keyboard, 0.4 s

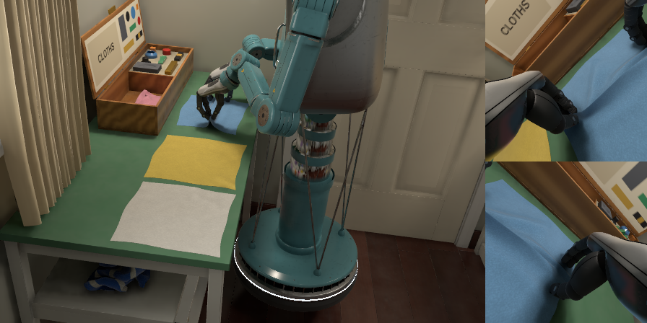R -29 758 1686, -1 100 0, -99 -1 16, 45, tips 15 16 124, 21 77 125, 4 76 125. L -57 737 1498, -2 100 0, 98 2 -17, 0, tips 15 -30 124, 22 -43 123, 5 -44 124. Base. Camera 1493, 4 52 86, 100 -7 0

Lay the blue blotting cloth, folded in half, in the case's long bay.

R> x7 thumb 0 4 -1 index 0 -4 0 middle 0 -5 0
